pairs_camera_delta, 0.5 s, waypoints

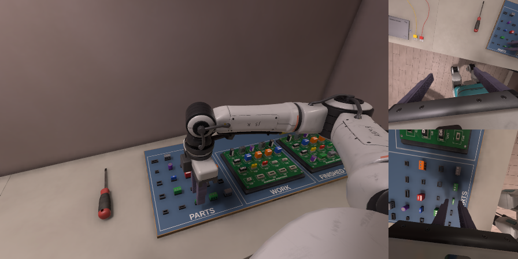R 12 190 553, 0 82 57, 31 55 -78, 30. L -285 91 100, 0 82 57, 74 -38 56, 128. Base. Head -42 34. Camera 526, 0 -82 -57

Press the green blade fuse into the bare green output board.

R: position x=+0 y=+19 z=+13 rotation rx=+0.0 ry=-0.1 rz=+0.0 grip=-30 | L: position x=+0 y=+0 z=+0 | base forward=+0 left=+0 turn_left=+0.0 | head pan=+0.1 tilt=+0.0
